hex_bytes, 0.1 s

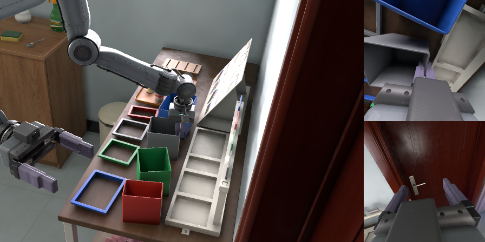R -162 511 529, 90 4 -43, -44 0 -90, 94. L 73 920 1168, 0 100 0, 100 0 -8, 7. Base. Camera 1797, 5 59 80, 100 -9 0

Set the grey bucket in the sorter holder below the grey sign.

8008008008008008000008008007A2800800800FFF800800800
